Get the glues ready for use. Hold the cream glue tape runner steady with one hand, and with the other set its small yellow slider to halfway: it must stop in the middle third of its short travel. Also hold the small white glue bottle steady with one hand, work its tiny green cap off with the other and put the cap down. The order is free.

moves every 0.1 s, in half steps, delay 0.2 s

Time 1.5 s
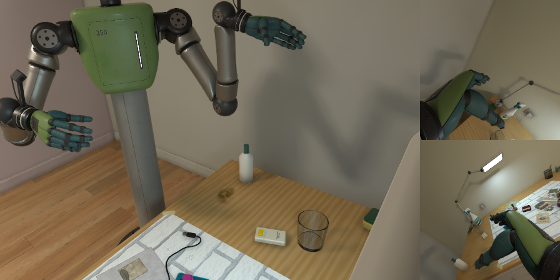C528 R416577423590531530533493406096t515488623i521606624m504606625r487607622l472604602e323611491 L550539470533539414407499463096t515512623i521394624m504394625r487393622l472396602e508604519

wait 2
Ri501500500r500489501l500498501
Ri502500500m501500500r500458494l502476507
Ri502500500m502500500r502437467l506446496
Rm502500500r503451448l507440468
Rl505463455
Rl501490466
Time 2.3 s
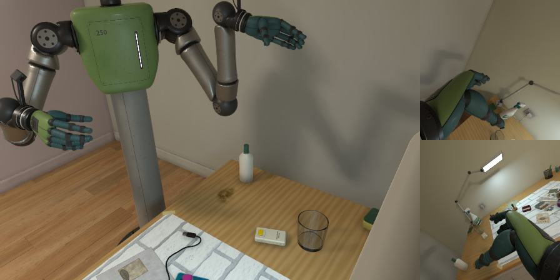C528 R416577423590531530533493406096t515488623i523605624m505606625r489549601l476561605e323611491 L550539470533539414407499463096t515512623i521394624m504394625r487393622l472396602e508604519

Rl500500486
Ri500498501r500501495l500501494
R507502505500500503500t500506501i500491501m500494500 L498508501500502500500
R519506510498500504500t500511501i500486501m500488500r500500497 L495522504500506500500
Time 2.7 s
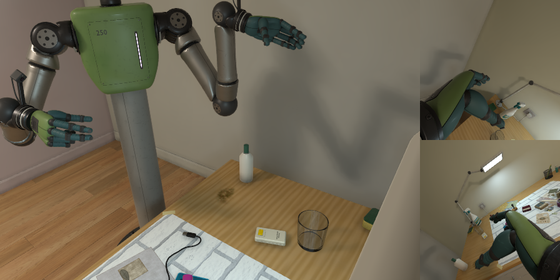C528 R416577423590531530533493406096t515488623i523605624m506606625r490540570l478538563e323611491 L550539470533539414407499463096t515512623i521394624m504394625r487393622l472396602e508604519

R540514521497500508500t500512501i501488500m500488500 L492548507497510500500
R563522533496500517500t500513500i501490500m500488500 L488574511496516501500
R579528542494500521500t500512500i500489500m500488500 L483592514496522501500e425566605
R586530547494500521500t500513500i500489500m500488500 L485598516496524498500e435556642
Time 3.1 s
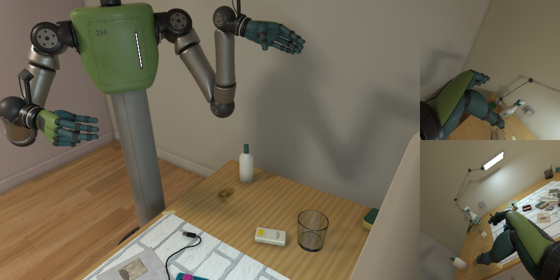C528 R422580426589536529534493406077t515500624i524591626m506594625r490540566l479539560e326611490 L549546471528538412405499469096t515512623i521394624m504394625r487393622l472396602e500613529

R587530548493500522500t500506500i500496500 L483600517496524498500e438538660
R586530547493500522500t500512499i500496499m500495499r500500499l500500499 L482602516494524500500e448516665
R587532549493500522500t500501500i500497500m500498500r499500500 L481604514496524501500e449498661
R587530548493500522500i500499500r499500500 L483602517496524501500m500501500r500501500e453482641
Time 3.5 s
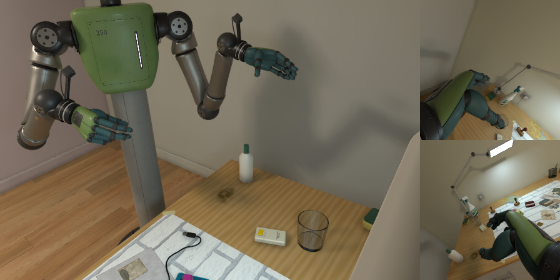C528 R440587437581551527535494406053t515513624i524580626m506581625r490540566l479539560e339615488 L544567474512536407401499487096t515512623i521394624m504394625r487393622l472396602e486621562

R589530547494500524500t501513498i499492499m500492499r500500499l501500499e572502482 L483602514494524500500t500494501i500506501m500506500r500506500l500504502e463470631
R589530547494500524500t500502500i500499500m500498500r501500500l501500501e554484455 L483600514494524500500t500489501i500511501m500512500r500512500l500509504
R586532547493498522500t500508499i500496499m500496499l501500500e544470438 L482600513496524498500t500492501i500507501m500511500r500511500
R586532547493498522500t499494501i500503501m500502501r500500501l500500501e551462434 L482600513496524498500t500494500i500505500m500505500r500505500
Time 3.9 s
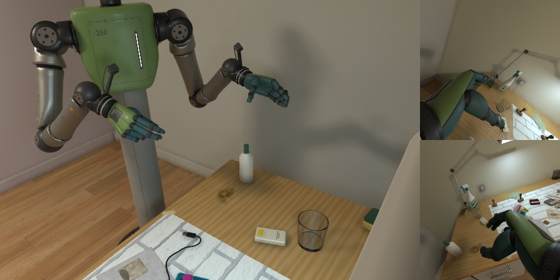C528 R460594447572565525536496407038t515522624i523574625m506575625r490540565l479539559e354615483 L539590477494532406400498506095t515508624i521399625m504398625r488397622l472398604e478616591

R586532547493500522500e571468451 L482600513494524500500t500496501r500502500l500502501
R587532548493500522500e591480482 L483600514496524501500t500487501i500507501m500502500
R587532548494500521500e600484503 L483600514496526501500t500498500i500499500m500501500
R590532549494500521500e598472494 L484600512496526498500t500493500i500503500m500503500
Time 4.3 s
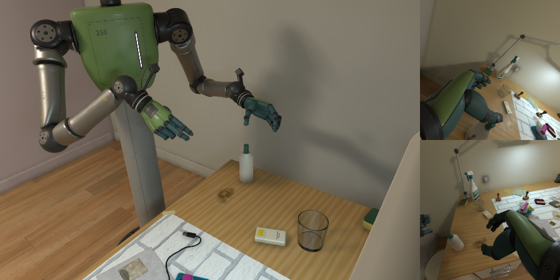C528 R478602457559578521537497407043t515518624i523576626m506577625r490540566l479539560e369608473 L535612480477529407403499524078t515499625i521406626m504406625r488406622l472405606e485604608

R587530548493498522500e593448472 L485590510496522498500t500506499i500498499m500499500l501502501
R581528544494498521500e588432461 L487570509497516500500m500499500
R564524534496500517500e573434468 L490546506497512500500m500499500
R542516524496500511500e553448478 L497520503l500499500
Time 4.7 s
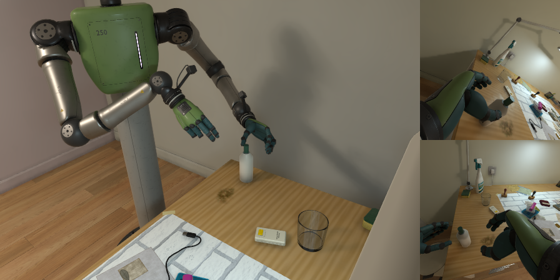C528 R497609468546587518538499407045t514517624i523577626m506577626r490540566l479539560e390598469 L531633482461527412408500540073t515496625i521408626m504407625r488406622l472406607e506592610

R522508513e526470488 L500504500
R507502505500500503500 L499500498l500498499
Ll500499500
hold
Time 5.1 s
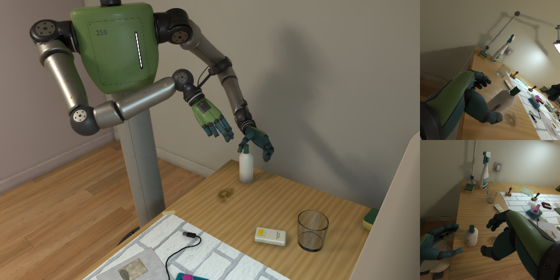C528 R505613472539591516538500407045t514517624i523577626m506577626r490540566l479539560e397591466 L530637483458526413410500544078t515499624i521407625m504407625r488406622l472406607e509590609

R500500500
L499502496
L494504490
L489508478
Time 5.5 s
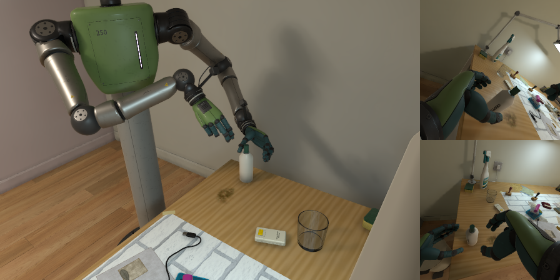C528 R505613472539591516538500407045t514517624i523577626m506577626r490540566l479539560e397591466 L530637483458526413410500544078t515500624i521407625m504407625r488406622l472405607e509591609

L483512465
L479514457
L478514453t500499500i500501500l500498499
R503500500 L480514459t500495500i500506500m500505500r500505500l500502501
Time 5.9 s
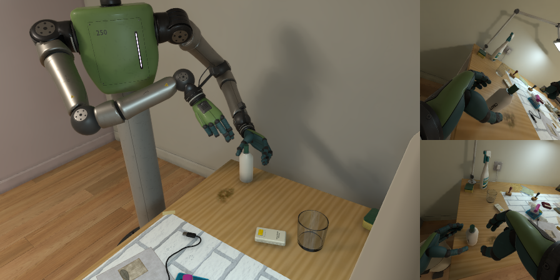C528 R505613472539591516538500407045t514517624i523577626m506577626r490540566l479539560e397591466 L527639477458526413410500544078t515500624i521407625m504407625r488406622l472405607e505597604

R504502499e502488490 L484512466l500501501
R510504496e504482486 L489508481t500495500i500506500m500505500r500505500
R513508494e508482491 L495502491t500495500i500506500m500505500r500505500l500504502
R517510496e510484494 Lt500495500i500506500m500505500r500505500l500505501
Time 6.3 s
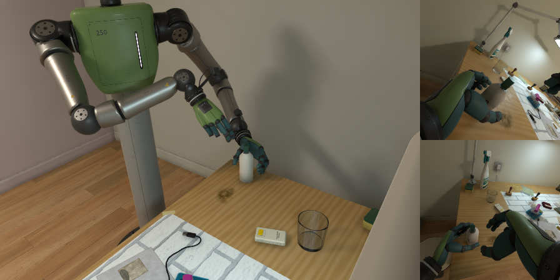C528 R506613472539591516538500407045t514517624i523577626m506577626r490540566l479539560e398589464 L523642469458526413410500544069t515495624i521412625m504411625r488410622l472406608e502603598

R519510494e513482494 Lt500495500i500505500m500505500r500505500l500505501
R519510494e513482494 Lt500496500i500505500m500505500r500505500l500506500
R519510494e514482495 Lt500496500i500505500m500505500r500505500l500506500
R519510494e513484497 Lt500496500i500505500m500505500r500505500l500505500
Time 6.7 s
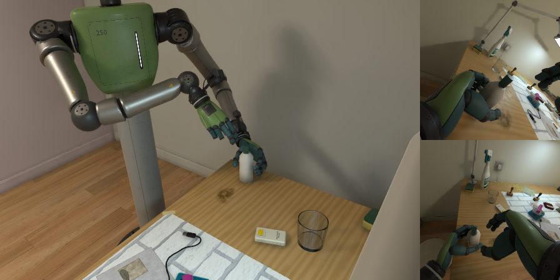C528 R510615471539591516538500407045t514517624i523577626m506577626r490540566l479539560e401585463 L522642468458526413410501544057t515490624i521419625m504417625r488417622l473413609e502604598

R519508494e513484497 Lt500496500i500505500m500505500r500505500l500505500
R514506495e512484495 Lt500496500i500505500m500505500r500505500l500505500
R510504496e508484493 Lt500496500i500505500m500505500r500505500l500505500
Re503488495 Lt500496500i500504500m500505500r500505500l500505500
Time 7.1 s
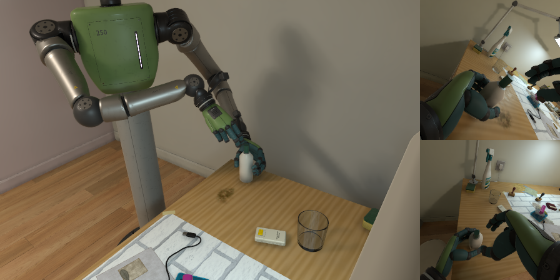C528 R514617469539591516538500407045t514517624i523577626m506577626r490540566l479539560e404581462 L523642468458526413410500544046t515485624i521425625m504423625r488423622l473420609e502604598

Lt500496500i500505500m500505500r500505500l500505500
R500500500 Lt500501500i500504500m500505500r500501500l500505500
Li500505500m500505500l500505500
Li500505500m500500499r500499500l500505500
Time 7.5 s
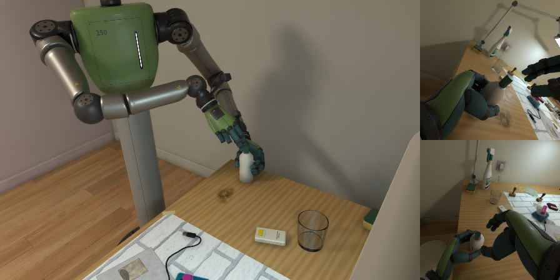C528 R515618469539591516538500407045t514517624i523577626m506577626r490540566l479539560e404580462 L523642468458526413410501544037t515482625i521431625m504429626r488427622l472427609e502604598

Li500505500m500499500l500505500
Rt501502500i500498500m500499500 Lt500488499i500503499m500503499r500501500l501500500
R503502500 Lt502472494i500510496m500508498r500504499l500501500
R508504503t501511499i500495499m500495499r500500498l500500499 Lt503459486i499517493m500512496r500506499l500502500
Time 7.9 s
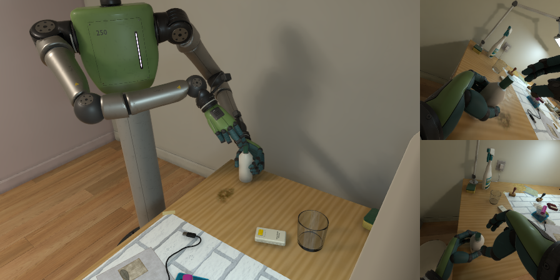C528 R515618469539591516538500407044t514517624i523577626m506577626r490540566l479539560e404580462 L523642468458526413410501544037t515485625i521435626m504430625r488427622l472432609e502604598

R518506505t500503500i500497500m500497500r500501500l501500500 Lt503460486i499520493m500512496r500505499
R526510509t500507499i500495499m500496499r500500499l500500499 Li499522492m500514495r500506499l501504499
R526516509t500497500i501500500m500499500r500500501l500500501
R519518507 Lm501514495
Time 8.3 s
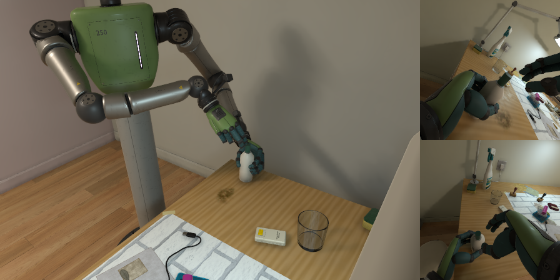C528 R518619470539591516538500407034t515524624i523572625m506573625r490540566l479539559e407580464 L523642468458526413410501544029t517478624i521435625m504432625r487429621l472431609e502604598

R511522504i500502500e509498508 Lt501463486
R507524502t500499500i499500500e506494500
R502522499t500504500i500496500m500496500e502494496 L500500500501500502500
R500518500l500500499e500494494
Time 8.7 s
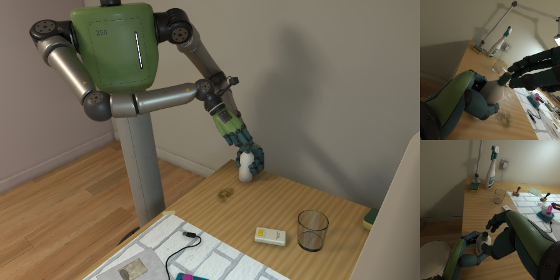C528 R521623471539591516538500407036t515521624i524572625m506572625r490540566l478539560e410579466 L523642468458526413410501544029t517478624i521435625m504433625r487430621l472432609e502604598

R499510498t500504500i500496500m500496500e500494494
Rt500503500i500496500m500496500 Lt500463487r501506499l502503500
Rt500503500i500496500m500496500
Rt499503500i500496500m500496500
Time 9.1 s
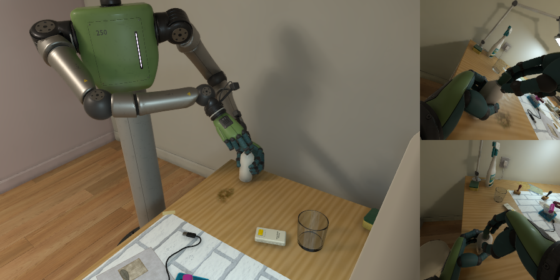C528 R521626471539591516538500407027t516526624i524568625m506568625r490540566l478539559e410578466 L523642468458526413410500544029t517478624i521435625m504433625r487430621l472432609e502604598

Rt499503500i499500500m500496500
Rt500503500i500501500m500496500 Lt499463486
Rt500504500m500496500
Rm500495500
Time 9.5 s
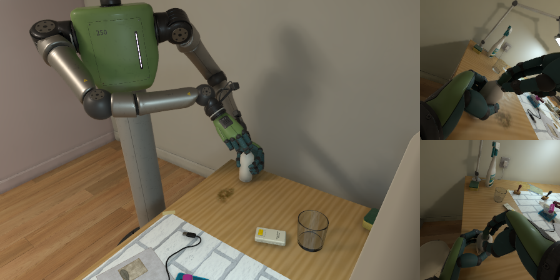C528 R521626471539591516538500407020t515529624i523566625m506563625r490540566l478539559e410578466 L523642468458526413410500544029t517478624i521435625m504433625r488430622l472431609e502604598

Rt500503500m500495500
Rt500503500m500495500
Rt500503500m501500500
Rt500503500m500501500 L500502500
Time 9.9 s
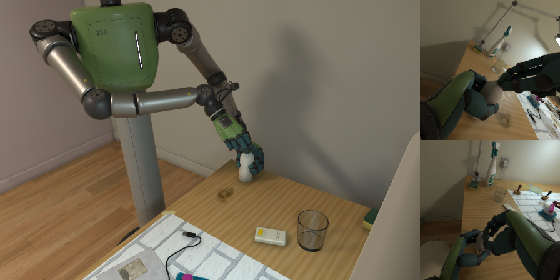C528 R521626471539591516538500407013t515533624i524566625m506557625r490540566l478539559e410578466 L523642468458526413410500544029t517478624i521435625m504433625r488430622l472431609e502604598

Rt500503500
Rt500503500
R500498500t500503500 Lt498463486
R500496500t500504500
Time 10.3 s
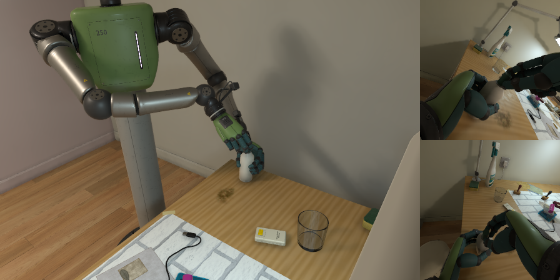C528 R521626471539591516538500407010t515537624i524566625m506558626r490540566l478539559e410578466 L523642468458526413410500544029t517478624i521435625m504433625r488430622l472431609e502604598

R500492500t500505498i499497499m500496498r500500499
R500488500t502514494i499492498m500491496r500500497l501501498
R502486499t503518492i499489497m500490495
R502484499t503519491i499487496m499492496r500500497l501501497
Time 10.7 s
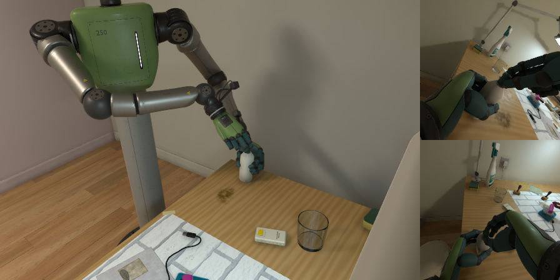C528 R521625471538591516538500407004t514541623i523566625m506554624r490540565l478539559e410578466 L523642468458526413410500544029t516478624i521435625m504433625r488430622l472431609e502604598

R500480500t504521490i498485495m499493496r500500497
R501478502t505524488i497483494m499492495r500500497l500500498
R501478502t505528485i497481493m500491495r500500497l500500498
R500478500t506530482i498481493m500490494r500500497l500500498
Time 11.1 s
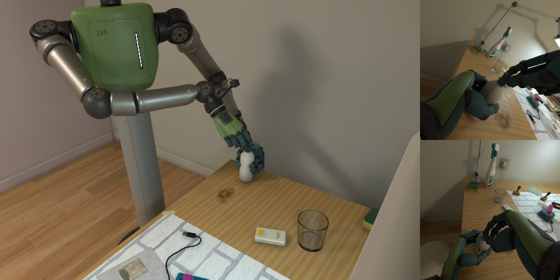C528 R521623471538591516538501407000t514544622i523565625m505550622r490540561l479540556e410577465 L523641468458526413410501544029t516478624i521435625m504433625r488430622l472431609e502604598

R497484497t505529483l500501498
R499482498t505530483i497479492m499489494r500501497l500501498 Lt497463486r501507498l503503499
R500476500t505528484l500501498
R500472500t505523488i496483494m501492496l500501498e502484490
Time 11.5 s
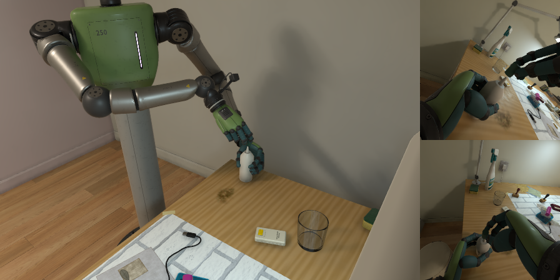C528 R522618471539591516538500407000t514546621i525565625m504549621r490540558l478541553e411575464 L523642469458526413410500544029t516478624i521436625m504433625r488430622l473431609e502604598

R498478501t503516493i497487496m501496498r499501498l500501498 Lr500506498l502502500
R500486500t502511496i497490498m500498500
Rr500501499
R500498500t501514495i498489497m499497499r500502500
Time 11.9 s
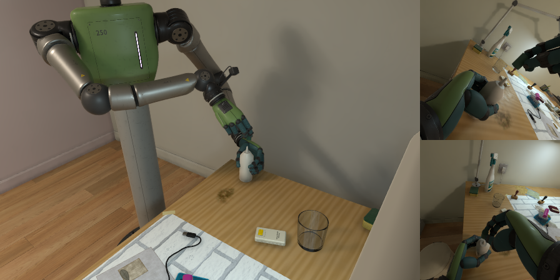C528 R521613471539591516538500407000t516544622i525565626m506549622r490541556l478542550e411573463 L522642468458526413410500544029t515479624i521436625m504433625r488430621l473430609e502604598

hold
Rt501516493i498488496m500496498
R499502498t501515494i498489497 Lt498466489i499518494m501512496r501505499l501502500
R492506491t501511495i498490497m500497499 Lt497472492i500514495m500510496
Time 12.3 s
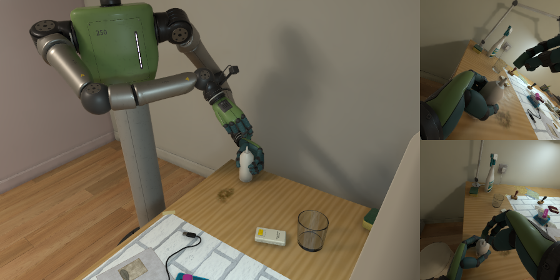C528 R521612471539591516538500407000t515544623i525565626m505549623r490543556l478542550e411573463 L522642468458526413410500544029t515479624i521436625m504433625r487430621l473430609e502604598

R483512483t500509497i498492498m500498500 Lt496477494i500512496m500509497r501504499l501501500
R465520469t500507497m500499500l500500501 Lt496480495i500511497m500508497
R452530457i499493498 Lt496481496i499510498m501507498r500503499
R444538448t500507497i499494498m500500499e439516466 Lt496483497i499508498
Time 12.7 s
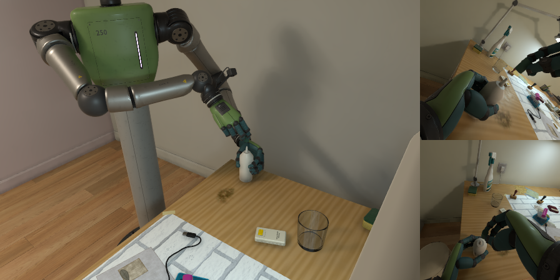C528 R517615468539591516538500407000t515543623i524565626m506550624r490543556l478542550e406575460 L522642469458526413410500544031t515480624i521436625m504433625r488430621l473430609e502604598

R444544448e436514469 Lt497487498i500506499m500505499r500502500
R447554451i499494499e439520479 Lt499495499i500502499m500501499r500501500l500501500
R449564454t499507498m500499500e443526486 Lt501499500i500499500m500499500r500499500l500499500
R451570456e445526492 Lt501500500i500498500m500499500r500499500l500498500
